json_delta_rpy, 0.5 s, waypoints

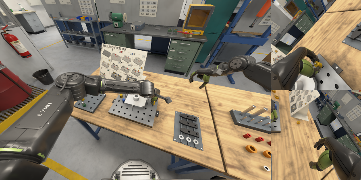R 541 -402 166, 0 0 -100, 91 42 0, 52, tips 15 13 124, 23 80 125, 6 81 126, -10 40 66, -21 39 60. L 474 -131 72, 0 1 -100, -82 57 0, 14, tips 14 -32 124, 23 -61 125, 6 -61 125, -10 -43 56, -22 -42 51. Base. Head -1 46. Camera 104 -5 570, 69 -1 -72, -2 -100 0

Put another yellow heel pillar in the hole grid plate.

{"right": {"position": {"x": -0.1, "y": -0.1, "z": 0.0}, "thumb": {"thumb_x": 0.0, "thumb_y": -0.4, "thumb_z": 0.0}, "index": {"index_x": -0.2, "index_y": 0.1, "index_z": 0.0}, "middle": {"middle_x": 0.0, "middle_y": -0.2, "middle_z": 0.0}, "ring": {"ring_x": -0.1, "ring_y": -0.3, "ring_z": -0.5}, "little": {"little_x": 0.3, "little_y": -0.1, "little_z": 0.0}}, "left": {"position": {"x": -0.6, "y": -1.1, "z": -6.8}, "grip": 0.00, "thumb": {"thumb_x": 2.1, "thumb_y": -17.2, "thumb_z": -5.9}, "index": {"index_x": -1.4, "index_y": 8.8, "index_z": -3.1}, "middle": {"middle_x": -0.4, "middle_y": 8.8, "middle_z": -3.8}, "ring": {"ring_x": -0.1, "ring_y": -0.2, "ring_z": 0.0}, "little": {"little_x": 0.7, "little_y": 0.8, "little_z": 0.6}}}
